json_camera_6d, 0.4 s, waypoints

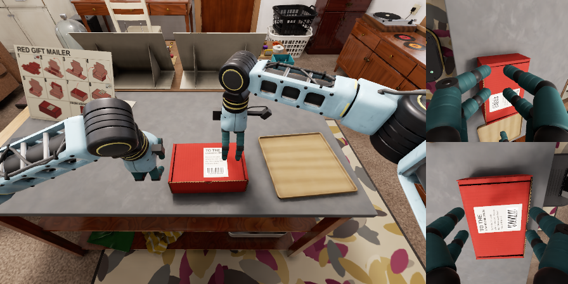R 51 1 565, -1 65 76, -2 76 -65, 85, tips 19 -51 131, 19 51 131, -19 51 131, -19 -51 131. L -151 52 491, -1 33 95, -3 -95 32, 15, tips 19 16 131, 19 -16 131, -19 -16 131, -19 16 131. Base. Head 0 49. Camera 1374, 0 -66 -75
{"right": {"position": [0.051, 0.001, 0.565], "rotation": [1.000, 0.022, -0.008, -0.022, 0.757, -0.653], "gripper": 0.085, "thumb": [0.019, -0.051, 0.131], "index": [0.019, 0.051, 0.131], "middle": [-0.019, 0.051, 0.131], "ring": [-0.019, -0.051, 0.131]}, "left": {"position": [-0.151, 0.052, 0.491], "rotation": [-0.999, 0.026, -0.018, -0.031, -0.945, 0.325], "gripper": 0.015, "thumb": [0.019, 0.016, 0.131], "index": [0.019, -0.016, 0.131], "middle": [-0.019, -0.016, 0.131], "ring": [-0.019, 0.016, 0.131]}, "base": [0.000, 0.000, 0.000], "head": [0.001, 0.848]}

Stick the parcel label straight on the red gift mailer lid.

{"right": {"position": [0.136, -0.018, 0.539], "rotation": [0.991, 0.101, -0.086, -0.133, 0.745, -0.654], "gripper": 0.086, "thumb": [0.019, -0.051, 0.131], "index": [0.019, 0.051, 0.131], "middle": [-0.019, 0.051, 0.131], "ring": [-0.019, -0.052, 0.131]}, "left": {"position": [-0.149, 0.052, 0.491], "rotation": [-0.999, 0.026, -0.019, -0.031, -0.945, 0.324], "gripper": 0.015, "thumb": [0.019, 0.016, 0.131], "index": [0.019, -0.016, 0.131], "middle": [-0.019, -0.016, 0.131], "ring": [-0.019, 0.017, 0.131]}, "base": [0.000, 0.000, 0.000], "head": [0.001, 0.848]}
